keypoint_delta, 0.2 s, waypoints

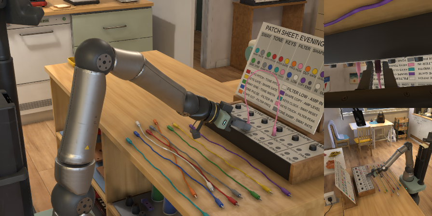R 271 599 1284, 88 42 21, -23 0 97, 18. Base. Camera 677, 0 39 92, 100 0 0

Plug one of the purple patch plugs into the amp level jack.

R500499500501502492497502507 B500500500
